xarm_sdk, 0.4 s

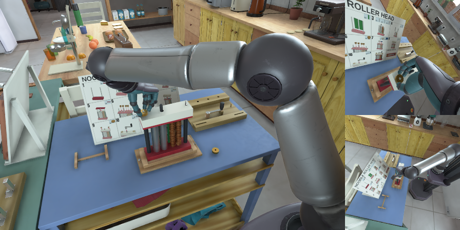R 534 279 247, 0 0 -100, 59 -81 0, 23, tips 13 26 124, 25 64 126, 6 65 125, -10 43 56, -22 42 51. Base. Camera -16 361 645, 75 -25 -61, -34 -94 -3
arm.set_servo_cartesian([534.0, 279.3, 247.2, 179.8, 0.2, 36.3])
arm.set_gripper_position(205)
arm.move_thumb(12.8, 26.3, 124.5)
arm.move_index(25.2, 64.2, 126.1)
arm.move_middle(5.6, 64.8, 125.1)
arm.move_ring(-10.0, 43.1, 55.7)
arm.move_little(-21.9, 42.0, 50.7)
base.move(0.0, 0.0, 0.0)

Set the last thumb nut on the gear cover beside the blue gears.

arm.set_servo_cartesian([541.1, 269.2, 331.8, 179.9, 0.2, 39.2])
arm.set_gripper_position(355)
arm.move_thumb(13.9, 18.6, 124.4)
arm.move_index(24.7, 75.2, 125.1)
arm.move_middle(5.6, 74.0, 125.1)
arm.move_ring(-9.9, 41.2, 60.8)
arm.move_little(-21.4, 39.9, 54.3)
base.move(0.0, 0.1, 0.0)
